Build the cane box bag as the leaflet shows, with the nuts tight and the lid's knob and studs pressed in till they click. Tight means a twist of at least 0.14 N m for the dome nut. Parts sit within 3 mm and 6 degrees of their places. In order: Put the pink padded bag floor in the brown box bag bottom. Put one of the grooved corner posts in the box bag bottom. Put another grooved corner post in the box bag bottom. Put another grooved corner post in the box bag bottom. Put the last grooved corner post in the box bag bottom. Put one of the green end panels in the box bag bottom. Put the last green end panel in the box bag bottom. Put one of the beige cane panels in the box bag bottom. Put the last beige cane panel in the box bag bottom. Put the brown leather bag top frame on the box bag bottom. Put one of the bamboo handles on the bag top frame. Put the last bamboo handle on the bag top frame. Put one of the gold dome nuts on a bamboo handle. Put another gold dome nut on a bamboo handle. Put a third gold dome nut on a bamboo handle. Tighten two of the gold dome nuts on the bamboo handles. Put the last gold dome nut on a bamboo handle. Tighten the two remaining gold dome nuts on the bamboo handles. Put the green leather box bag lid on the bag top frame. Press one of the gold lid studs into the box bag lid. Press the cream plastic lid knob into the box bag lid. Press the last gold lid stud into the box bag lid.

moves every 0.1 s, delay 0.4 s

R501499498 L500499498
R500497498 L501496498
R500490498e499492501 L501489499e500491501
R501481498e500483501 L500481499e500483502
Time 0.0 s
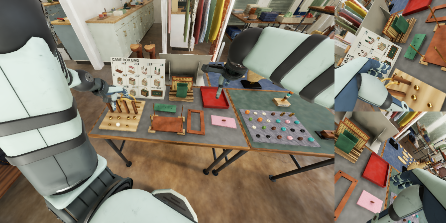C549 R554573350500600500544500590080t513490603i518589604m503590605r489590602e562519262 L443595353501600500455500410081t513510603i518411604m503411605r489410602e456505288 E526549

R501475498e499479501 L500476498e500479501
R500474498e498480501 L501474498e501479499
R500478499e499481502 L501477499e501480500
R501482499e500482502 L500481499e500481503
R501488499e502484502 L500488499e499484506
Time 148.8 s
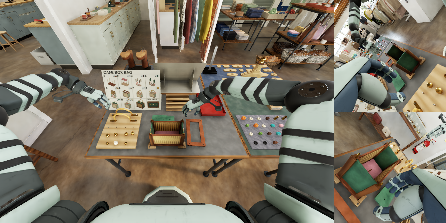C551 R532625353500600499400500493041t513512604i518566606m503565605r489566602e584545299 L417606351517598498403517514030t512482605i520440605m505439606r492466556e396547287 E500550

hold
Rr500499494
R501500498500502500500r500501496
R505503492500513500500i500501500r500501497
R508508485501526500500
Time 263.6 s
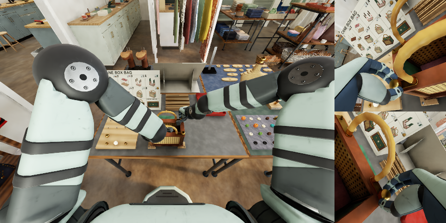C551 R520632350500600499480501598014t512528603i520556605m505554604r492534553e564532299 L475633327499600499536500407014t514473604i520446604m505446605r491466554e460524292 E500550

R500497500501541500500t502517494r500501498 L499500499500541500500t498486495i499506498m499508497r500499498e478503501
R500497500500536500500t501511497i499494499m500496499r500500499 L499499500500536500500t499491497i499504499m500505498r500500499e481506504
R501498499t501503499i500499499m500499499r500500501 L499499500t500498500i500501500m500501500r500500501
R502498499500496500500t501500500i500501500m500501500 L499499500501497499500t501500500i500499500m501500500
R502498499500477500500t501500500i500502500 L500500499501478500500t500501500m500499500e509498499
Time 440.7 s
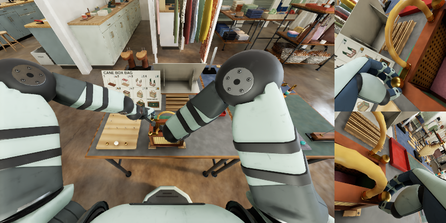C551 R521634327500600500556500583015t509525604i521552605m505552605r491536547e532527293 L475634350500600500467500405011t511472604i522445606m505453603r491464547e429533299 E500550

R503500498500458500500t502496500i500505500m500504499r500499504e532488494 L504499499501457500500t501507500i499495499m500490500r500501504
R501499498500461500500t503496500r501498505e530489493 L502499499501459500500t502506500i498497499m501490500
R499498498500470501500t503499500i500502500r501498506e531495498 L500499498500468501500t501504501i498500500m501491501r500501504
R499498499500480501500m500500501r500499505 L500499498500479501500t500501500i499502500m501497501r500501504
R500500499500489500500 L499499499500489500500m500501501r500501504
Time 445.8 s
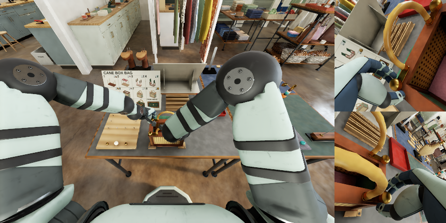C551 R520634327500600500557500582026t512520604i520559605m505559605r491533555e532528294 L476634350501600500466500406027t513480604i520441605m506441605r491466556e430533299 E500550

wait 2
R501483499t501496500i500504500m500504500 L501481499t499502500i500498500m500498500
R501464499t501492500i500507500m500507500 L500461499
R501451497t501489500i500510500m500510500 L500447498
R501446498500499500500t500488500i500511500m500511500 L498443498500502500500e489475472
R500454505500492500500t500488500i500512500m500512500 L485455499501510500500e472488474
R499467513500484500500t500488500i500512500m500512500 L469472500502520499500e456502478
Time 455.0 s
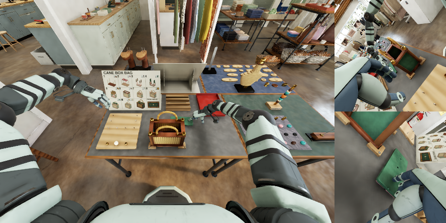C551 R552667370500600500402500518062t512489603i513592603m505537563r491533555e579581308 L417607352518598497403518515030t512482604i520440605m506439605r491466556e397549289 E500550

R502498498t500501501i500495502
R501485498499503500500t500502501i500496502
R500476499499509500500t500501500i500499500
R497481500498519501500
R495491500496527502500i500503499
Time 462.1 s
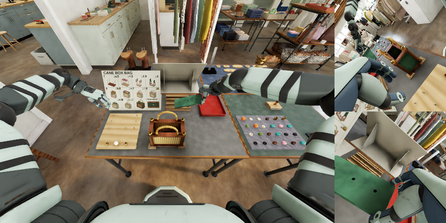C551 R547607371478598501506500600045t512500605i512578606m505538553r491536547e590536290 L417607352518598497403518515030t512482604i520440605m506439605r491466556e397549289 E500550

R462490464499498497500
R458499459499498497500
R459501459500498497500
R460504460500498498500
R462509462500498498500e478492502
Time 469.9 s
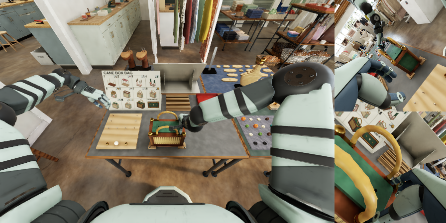C551 R516633339486599501501499600053t512495605i512584605m505536561r491534554e567536301 L417607352518598497403518515030t512482604i520440605m506439605r491466556e397549289 E500550

R501480499t501503500i501498500 L507514491500496502500
R501460499t501506500i501495500 L512531482500492504500
R501447497501500500500t500509500i500492500 L516542475501490505500
R504444497501498500500t500510500i500490500 L518547472501489505500
R517456502501488499500t500510500i500489500e540491473 L519551472500488505500
R531476505502477499500t500510500i500490500 L520552473500487506500
R542492508503471499500t500509500i500490500 L521551474500487506500
R545498508503467499500t500508500i500496500 L520549474500488506500t500498500i500501500m500501500e497514505
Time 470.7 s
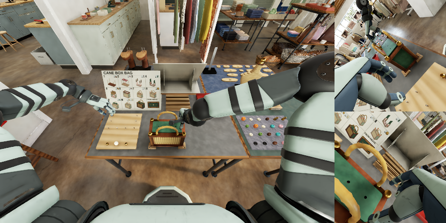C551 R516619339486599502501499600044t513500605i513579606m505536562r491534555e570526293 L421619346514599498401514505030t512482604i520440605m506439605r491466556e396545285 E500550

R544500506504466499500t500506500i500495500 L515542478499490505500i500500501
R543500505505466499500t500502500 L510532482499492503500t501490498i500504499m500504499r500500499
R544500506505466499500t500500499 L505517489500495501500t500498500i500502500m500502500r500499500
R544500507505466500500t500506499i500492499r500500499 Lt500495499i500504499m500503499r500500499
R545500507504466501500t500502500i500499500r501500500 Lt501490498i499506499m499505499r500500498
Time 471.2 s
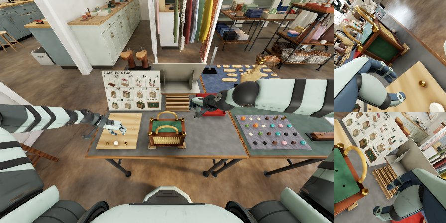C551 R532606342488599500460495591023t513514605i513564606m505536562r491534555e598532278 L431648332504600500402503481030t512482604i520440605m506439605r491466556e394546285 E500550

R545501507504466502500t500501500 Lt500501500i500499500m500500501r500501500
R544501507504466502500r500500501 Lt500505501i500498501r500500501
R543500506503467502500 Lt499508502
R539499506502470502500 L500500499
R532499505502474502500
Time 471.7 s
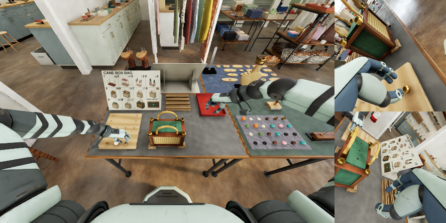C551 R557606346487599501413488549015t513519604i513558605m505536562r492534555e611542272 L433657327501600499404501474018t513475603i520444605m505443604r491466555e394550287 E500550

R518499501501485501500
R506499499
R501499498500500500500
hold
R499499498500500500500
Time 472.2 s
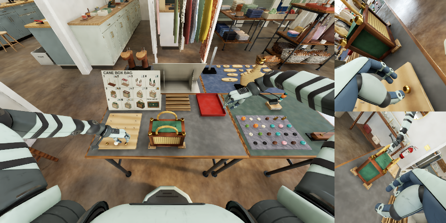C551 R579606350483599499402483492017t513518604i513560606m505536562r492534556e602545285 L434657327501600499404501474025t513479604i520442606m506442605r491466555e394550287 E500550

hold
L499500500
L499500500
hold
hold
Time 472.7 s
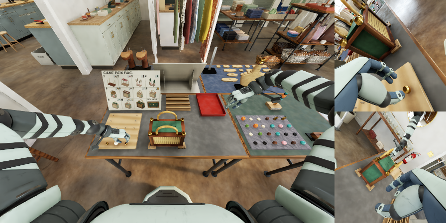C551 R581606350482598498402482488017t513518604i513561606m505536562r492534556e601545287 L434657327501600499404501474025t513479605i520442606m506442605r491466556e394550287 E500550

L500512500t500498500i500501500m500501500
L500524501
L500524500t500499500
L500517499
L500508499
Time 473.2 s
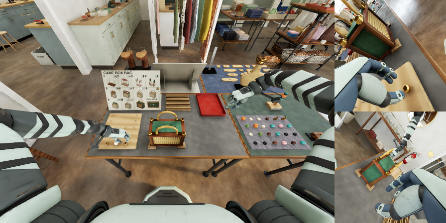C551 R581606350483598498402482488017t513518604i513561606m505536562r492534556e601545287 L433657328501600499404501474025t513479605i520442606m506442605r491466556e394551287 E500550

L500502499
Lt500496500i500504500m500504500
Lt500495500i500506500m500505500
Lm500505500
Lt500494500i500506500m500505500
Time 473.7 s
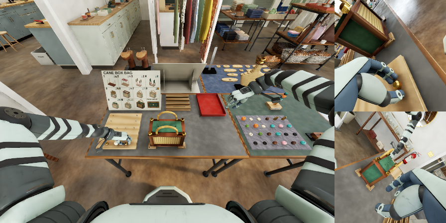C551 R581606350483598498402482488017t513518604i513561606m505536562r492534556e601545287 L433666328501600499404501474023t513478605i520443605m505443605r491466556e395558291 E500550

Lt500493500i500505500m500505500
Lt500492500i500501500
L500503498500500500500t500493498i500503499m500502499
L499503498t501486495i499506497m499504497r500500498
Lt500491498i500503499m500502499r501500500
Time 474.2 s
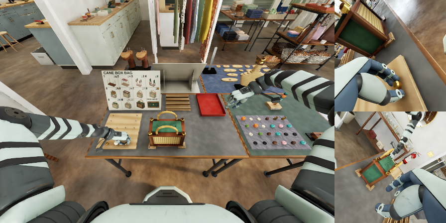C551 R581606350483598498402482488017t513518604i513561606m505536562r492534556e601545287 L433666328501600499404501474016t513477605i520449606m506449605r491466556e395558292 E500550

Lt500494499m500501500
Lt500489497i499505499m500504499r500500499
Lt501482494i498509497m499509496r499500497
Lt502479492i497511496m499510495
L499502499r500500498
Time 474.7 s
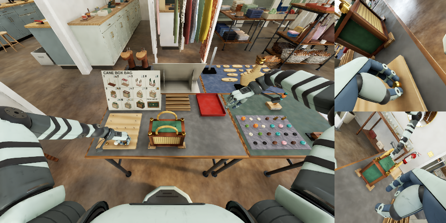C551 R581606350483598498402482488017t513518604i513561606m505536562r492534556e601545287 L433666328501600499403500474010t513473605i520451605m505451605r492466555e395558292 E500550

L499501499t502481493r500500498
L499500499r500500498
L499498499
L499496499t502482493r500500498
L500495499r500499498
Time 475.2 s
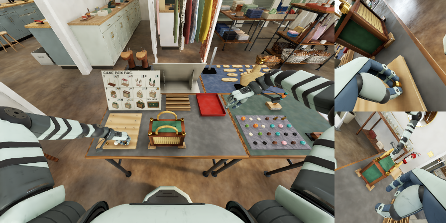C551 R581606350483598498402482488017t513518604i513561606m505536562r492534556e601545287 L433666328501600499403501474007t512471604i520451606m505452605r491466552e395558292 E500550

L500493499t502483494m500508496
L500491499r500499498
L504485500500501500500
L513475504500503500500
L524465507500506500500
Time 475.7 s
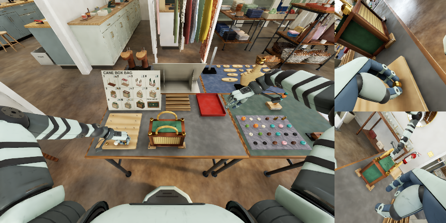C551 R581606350483598498402482488017t513518604i513561606m505536562r492534556e601545286 L433665328501600499404500474007t512471604i520451606m505452605r491466549e395557291 E500550

L533459510500508501500r500499499
L538455512501509501500e520474504
L539455513500509500500
L539455513500508500500
L539456512500509500500
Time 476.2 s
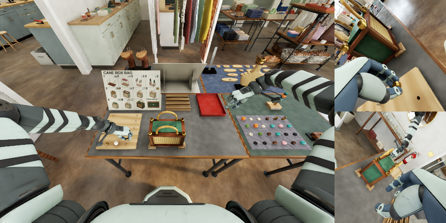C551 R581606350483598498402483488017t513518604i513561606m505536562r492534556e601545287 L441652330500600499402500480008t512471604i520451606m505452605r491465547e398549290 E500550

L544465509500507499500
L552480505500504499500
L558493500
L560499499501500500500t501484494
L560501498
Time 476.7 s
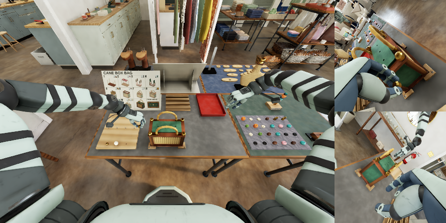C551 R581607350483598498402482488017t513518604i513561606m505536562r492534556e601545287 L463628337499600500400499497008t512471604i520451606m505452605r491464547e410535291 E500550

L559503497
L552505498
L540508498
L525508498
L510503498
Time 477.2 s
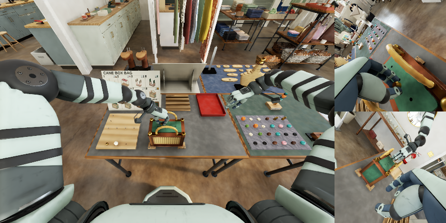C551 R580607350483598498402482488017t513518604i513561606m505536562r492534556e601545286 L495626338499600500400499499008t512472604i520451606m505452605r491464547e428534299 E500550

Le499505502
hold
hold
hold
hold
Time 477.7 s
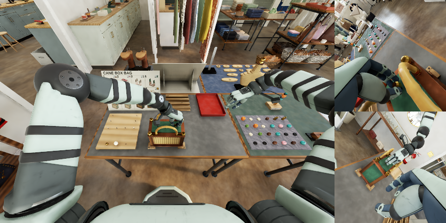C551 R580607350482598498402482488017t513518604i513561606m505536562r492534556e600545286 L511629337499600500400499498008t512472604i519451606m505452605r491464547e442537303 E500550

L499500499
hold
L498500498
hold
L498499499
hold
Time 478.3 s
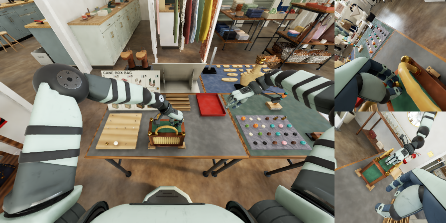C551 R580606350482598498402482488017t513518604i513561606m505536562r492534556e601545286 L511629337500600500400500499008t512472604i519451606m505452605r491464547e441538304 E500550

hold
L500500501
L500501502
L500502501
L499502500
L499501499
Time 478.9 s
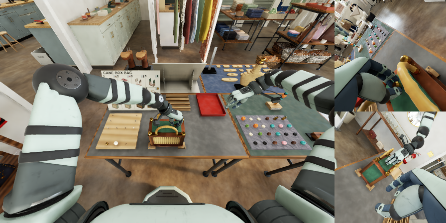C551 R580606350482598498402482488017t513518604i513561606m505536562r492534556e601545286 L510629337500600500400500499008t512472604i519451606m505452605r491464547e441538304 E500550

hold
hold
hold
hold
L499498499
hold
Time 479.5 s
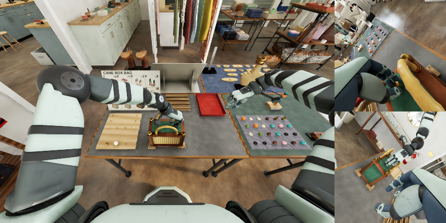C551 R580606350482598498402482488017t513518604i513561606m505536562r492534556e601545286 L511630338500600500400500499008t512472604i519451606m505452605r491464547e441539304 E500550

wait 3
L500499498
L500500498
L499501499
L499502499
L499503499
L499503499
L499504498
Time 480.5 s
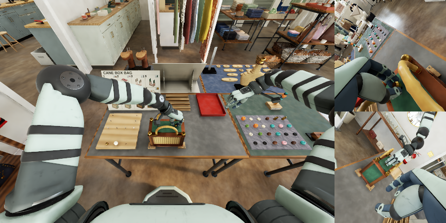C551 R580606350482598498402482488017t513518604i513561606m505536562r492534556e601545286 L511630338500600500400500499008t512472604i519451606m505452605r491464547e442539304 E500550

hold
L499499499t503482494i498511496m500508496
hold
L499500499
hold
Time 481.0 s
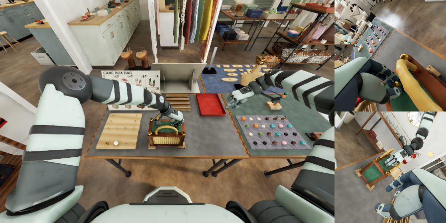C551 R580606350482598498402482488017t513518604i513561606m505536562r492534556e601545287 L511631338500600500400500498008t512472604i519452605m505452605r491464547e442539305 E500550

hold
hold
L498498499
L497496500
hold
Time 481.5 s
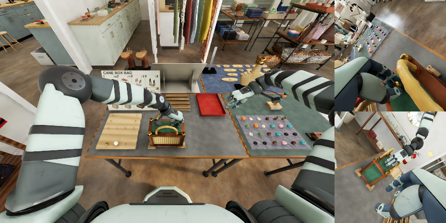C551 R580606350482598498402482488017t513518604i513561606m505536562r492534556e601545286 L511630338500600500400500499008t512472605i519452605m505452605r491464547e442539304 E500550

L498499499t502483495m500508497
hold
hold
Lt502485495i499509496m500506497
Lt502487496i499508497m500505497
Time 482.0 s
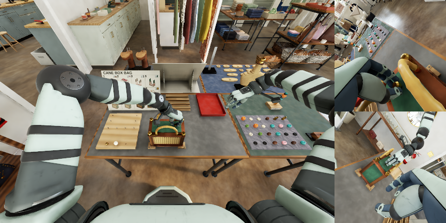C551 R580606350482598498402482488017t513518604i513561606m505536562r492534556e601545286 L510630338499600500400499499008t512472605i519452606m505452605r491464547e441539304 E500550

Lt502490497i499507498m500504498
Lt502491497i499506498
hold
L500499499t501492498i499506498m500503499r500500501
L500500500t501490497m500504498
